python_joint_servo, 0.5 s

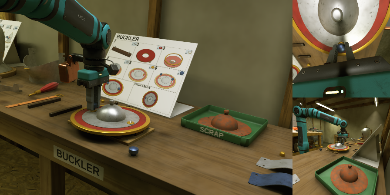R joints -42 -4 110 0 74 -75, 463 364 56, 0 0 -100, -89 -45 0, 23. Camera 58 -403 342, 61 74 -28, 79 -61 7
arm.servo_j([-0.736, -0.075, 1.921, 0.002, 1.295, -1.307])
arm.gripper.move(0.023)

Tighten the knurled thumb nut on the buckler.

arm.servo_j([-0.735, -0.077, 1.921, 0.002, 1.296, -0.009])
arm.gripper.move(0.000)
